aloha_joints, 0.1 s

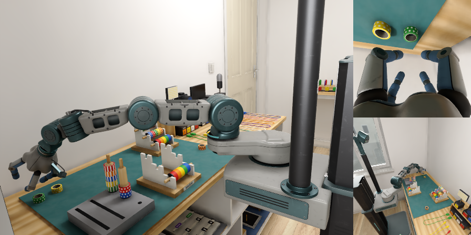R joints -29 -18 76 29 24 32 -36, 769 512 887, 66 21 -72, 28 83 49, 66, tips 0 -43 158, 43 0 157, 0 43 157, -43 0 157. Torso joints 577. Base. Camera -181 799 1294, 61 -75 -26, -78 -62 -7
[-0.513, -0.308, 1.330, 0.511, 0.418, 0.565, -0.626, 0.41, 0.000, -0.043, 0.158, 0.043, 0.000, 0.157, 0.000, 0.043, 0.157, -0.043, 0.000, 0.157, 0.577, 0.000, 0.000, 0.000]

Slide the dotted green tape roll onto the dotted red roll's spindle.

[-0.511, -0.309, 1.345, 0.512, 0.413, 0.551, -0.619, 0.43, 0.000, -0.045, 0.157, 0.045, 0.000, 0.157, 0.000, 0.045, 0.157, -0.045, 0.000, 0.157, 0.577, 0.000, 0.000, 0.000]
